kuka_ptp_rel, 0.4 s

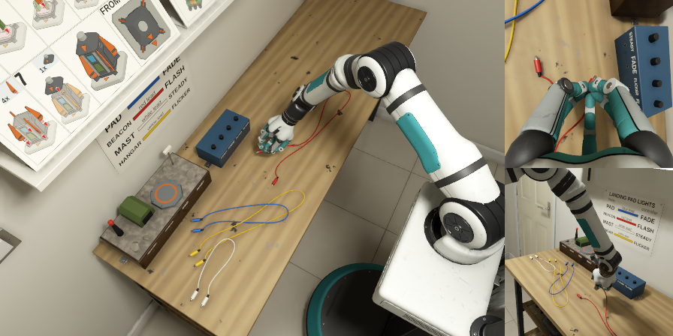R joints 28 63 84 57 41 -16, 669 -172 88, 36 42 -83, 55 -82 -18, 8, tips 0 -11 146, 11 -4 146, 7 9 146, -6 12 147, -11 -6 146. Torso joints 873. Base. Camera 265 502 1190, 31 -44 -84, -85 -52 -4

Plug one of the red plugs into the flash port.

PTP_REL {A1 -0.52, A2 0.74, A3 -0.78, A4 11.47, A5 -11.58, A6 10.29}
GRIP(0.0)
